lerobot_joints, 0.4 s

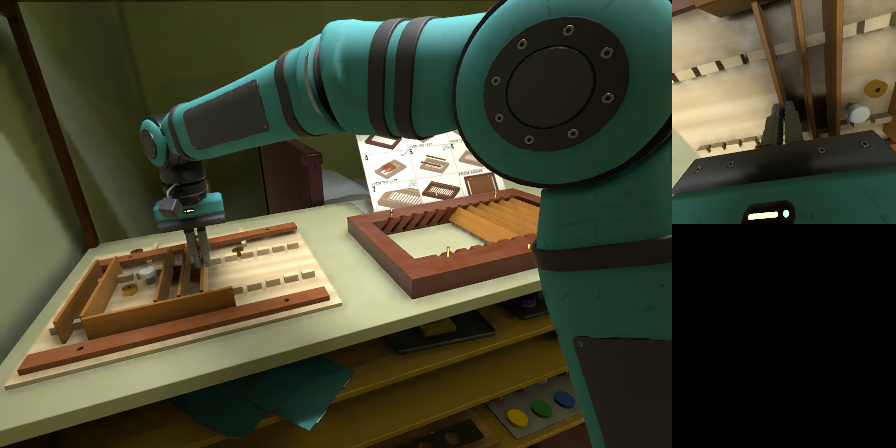R joints -48 16 85 0 79 33, 564 567 53, 0 0 -100, -27 96 0, 5. Base. Camera -43 322 346, 93 -2 -37, -4 -100 -7
{"j1.pos": -48.4, "j2.pos": 16.0, "j3.pos": 84.7, "j4.pos": 0.1, "j5.pos": 79.0, "j6.pos": 32.6, "grip.pos": 5, "forward.pos": 0.0, "left.pos": 0.0, "turn_left.pos": 0.0}

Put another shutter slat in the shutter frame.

{"j1.pos": -48.4, "j2.pos": 15.9, "j3.pos": 83.3, "j4.pos": 0.1, "j5.pos": 80.6, "j6.pos": 32.6, "grip.pos": 0, "forward.pos": 0.0, "left.pos": 0.0, "turn_left.pos": 0.0}
